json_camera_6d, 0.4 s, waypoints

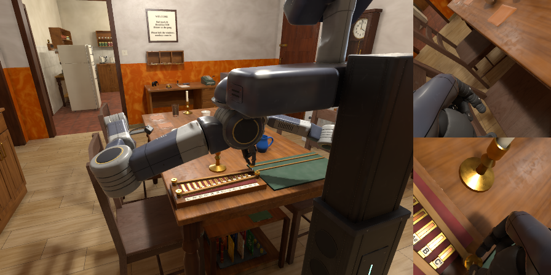R 216 122 1136, 20 98 4, -52 7 85, 5, tips 15 31 124, 16 58 125, 7 45 63, -10 43 56, -22 42 51. L -302 106 961, 2 93 36, 19 35 -92, 18, tips 15 -24 124, 15 -70 125, 6 -43 74, -10 -40 66, -21 -39 60. Base. Camera 1375, -1 -93 -36
{"right": {"position": [0.216, 0.122, 1.136], "rotation": [-0.832, 0.195, -0.519, -0.516, 0.073, 0.854], "gripper": 0.005, "thumb": [0.015, 0.031, 0.124], "index": [0.016, 0.058, 0.125], "middle": [0.007, 0.045, 0.063], "ring": [-0.010, 0.043, 0.056], "little": [-0.022, 0.042, 0.051]}, "left": {"position": [-0.302, 0.106, 0.961], "rotation": [0.982, -0.087, 0.166, 0.187, 0.354, -0.917], "gripper": 0.018, "thumb": [0.015, -0.024, 0.124], "index": [0.015, -0.070, 0.125], "middle": [0.006, -0.043, 0.074], "ring": [-0.010, -0.040, 0.066], "little": [-0.021, -0.039, 0.060]}, "base": [0.000, 0.000, 0.000]}

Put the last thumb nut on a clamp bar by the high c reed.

{"right": {"position": [0.217, 0.128, 1.140], "rotation": [-0.831, 0.192, -0.522, -0.528, 0.020, 0.849], "gripper": 0.000, "thumb": [0.018, 0.045, 0.120], "index": [0.017, 0.048, 0.122], "middle": [0.007, 0.045, 0.063], "ring": [-0.010, 0.044, 0.055], "little": [-0.021, 0.042, 0.051]}, "left": {"position": [-0.302, 0.106, 0.962], "rotation": [0.982, -0.087, 0.167, 0.187, 0.353, -0.917], "gripper": 0.017, "thumb": [0.015, -0.023, 0.124], "index": [0.015, -0.070, 0.125], "middle": [0.007, -0.044, 0.074], "ring": [-0.010, -0.041, 0.065], "little": [-0.021, -0.039, 0.060]}, "base": [0.000, 0.000, 0.000]}
